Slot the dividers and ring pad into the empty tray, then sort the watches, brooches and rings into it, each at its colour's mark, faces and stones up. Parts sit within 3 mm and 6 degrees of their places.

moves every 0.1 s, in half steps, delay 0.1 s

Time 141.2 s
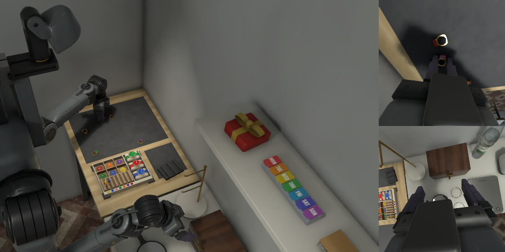C546 R522775403552581528547500412094e423783366 L422842577500600500507500400022e383779495

L500478500
L500496500
L500518500
L500522500
L500514500500500500508
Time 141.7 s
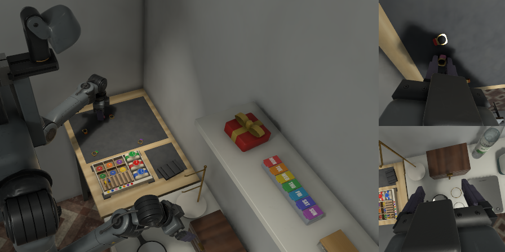C546 R522775403552581528547500412094e423783366 L422842577500600500507500400022e383778496

L500506500
hold
hold
hold
hold
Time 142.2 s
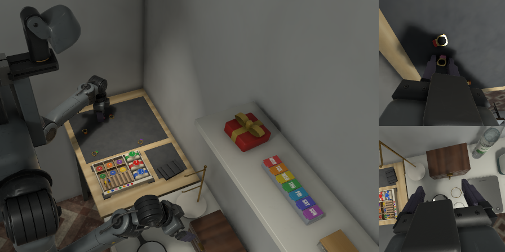C546 R522775403552581528547500412094e423783366 L422843577500600500507500400030e384778496

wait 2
L500490500
L503478500
L513474500
L524474502500500500497
L527476502
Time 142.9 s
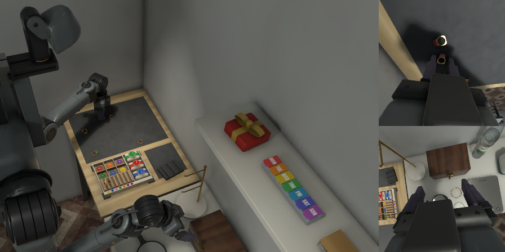C546 R522775403552581528547500412094e423783366 L424839577500600500507500400030e384778496

L524478502
L516488501
hold
hold
hold
hold
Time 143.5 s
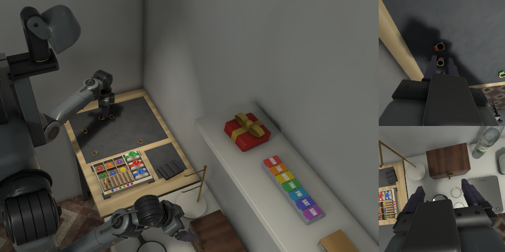C546 R522775403552581528547500412094e423783365 L429835577500600500507500400027e386777497

hold
L497484500
L492470499500500500503
L477480500500502500500
L463500498
L470518497498502501500
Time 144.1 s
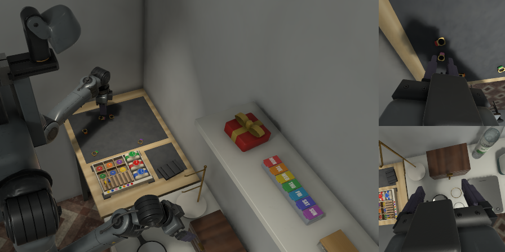C546 R522775403552581528547500412094e423783366 L425831577500600500506500400027e385778496

L487526500
L500516503
hold
L500500500
hold
hold
